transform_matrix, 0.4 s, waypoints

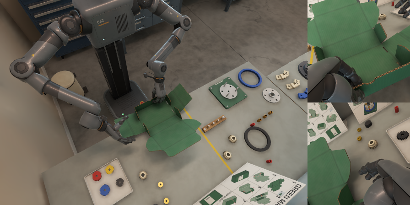R 598 -204 995, 3 91 -42, 83 -26 -50, 96, tips 17 -18 119, 30 111 121, 6 112 122, -19 112 118. L 475 37 910, -17 -33 -93, -99 6 16, 0, tips 17 -46 121, 25 -59 124, 6 -62 123, -14 -63 121. Base. Camera 929 -283 1892, -39 27 -88, 55 83 2
right matrix: 0.557 0.830 0.028 0.598 0.337 -0.257 0.906 -0.204 0.759 -0.495 -0.423 0.995; gripper: 0.096; thumb: 0.017 -0.018 0.119; index: 0.030 0.111 0.121; middle: 0.006 0.112 0.122; ring: -0.019 0.112 0.118
left matrix: -0.002 -0.986 -0.167 0.475 -0.942 0.058 -0.331 0.037 0.336 0.157 -0.929 0.910; gripper: 0.000; thumb: 0.017 -0.046 0.121; index: 0.025 -0.059 0.124; middle: 0.006 -0.062 0.123; ring: -0.014 -0.063 0.121
base: 0.000 0.000 0.000

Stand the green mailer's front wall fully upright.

right matrix: 0.716 0.691 0.097 0.608 0.113 -0.252 0.961 -0.212 0.689 -0.677 -0.259 0.982; thumb: 0.017 -0.030 0.113; index: 0.031 0.122 0.112; middle: 0.006 0.124 0.113; ring: -0.020 0.122 0.111
left matrix: 0.002 -0.985 -0.170 0.475 -0.942 0.055 -0.332 0.037 0.337 0.161 -0.928 0.908; thumb: 0.022 -0.074 0.105; index: 0.023 -0.039 0.115; middle: 0.006 -0.053 0.120; ring: -0.014 -0.058 0.119
